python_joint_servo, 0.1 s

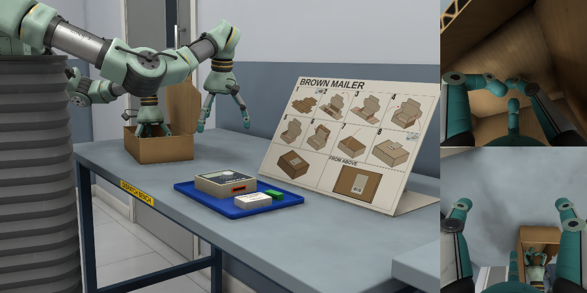R joints 60 14 -39 69 104 -137 -70, 598 -129 938, -1 17 -99, -91 40 8, 142, tips 0 -82 146, 72 41 146, -72 41 147. L joints 35 30 -44 100 93 -124 1, 461 180 809, 1 -10 -99, -4 99 -10, 16, tips 0 -10 140, 17 -9 108, -17 -10 109. Torso joints 424. Base. Camera 188 -1342 1125, 32 93 -20, 95 -32 0
right.servo_j([1.039, 0.248, -0.677, 1.203, 1.821, -2.390, -1.224])
right.gripper.move(0.142)
right.move_thumb(0.000, -0.082, 0.146)
right.move_index(0.072, 0.041, 0.146)
right.move_middle(-0.072, 0.041, 0.147)
left.servo_j([0.617, 0.526, -0.771, 1.742, 1.624, -2.165, 0.017])
left.gripper.move(0.016)
left.move_thumb(0.000, -0.010, 0.140)
left.move_index(0.017, -0.009, 0.108)
left.move_middle(-0.017, -0.010, 0.109)
torso.move(0.424)
base.move(0.000, 0.000, 0.000)

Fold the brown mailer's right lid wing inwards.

right.servo_j([0.952, 0.307, -0.715, 1.489, 1.843, -2.400, -1.025])
right.move_middle(-0.071, 0.041, 0.147)
left.servo_j([0.596, 0.511, -0.779, 1.705, 1.576, -2.156, -0.005])
left.gripper.move(0.032)
left.move_thumb(0.000, 0.033, 0.158)
left.move_index(0.016, -0.010, 0.108)
